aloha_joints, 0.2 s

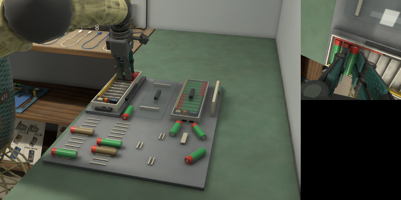R joints 118 11 79 113 -68 -60 -84, 513 243 65, 0 27 -96, 0 -96 -27, 18. Torso joints 458. Camera 879 -876 541, -22 87 -44, 97 25 1
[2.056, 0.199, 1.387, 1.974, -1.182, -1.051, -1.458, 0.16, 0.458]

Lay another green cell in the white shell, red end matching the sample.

[2.052, 0.198, 1.378, 1.977, -1.190, -1.042, -1.454, 0.11, 0.458]
